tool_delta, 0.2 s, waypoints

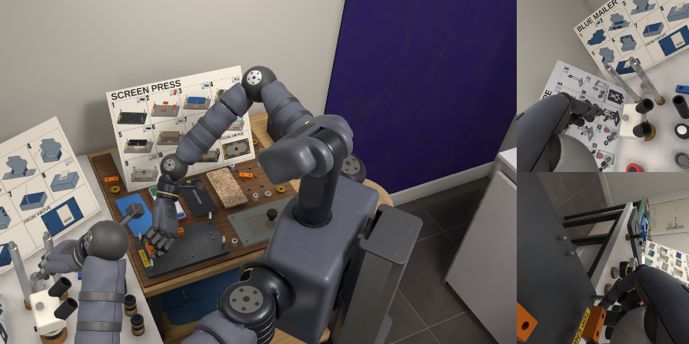R -188 1251 1018, -53 81 -26, 44 -1 -90, 24, tips 13 18 124, 16 69 125, 6 45 65, -10 43 58, -22 41 53. L -280 990 719, 0 100 0, 88 0 -47, 96, tips 15 12 123, 21 -106 124, 4 -106 125, -13 -107 122, -28 -104 102. Base. Camera 1311, 5 68 73, 100 -7 0

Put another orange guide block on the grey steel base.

R503499502500499501485t501507499i501494499m500500500l500500500 L500500500
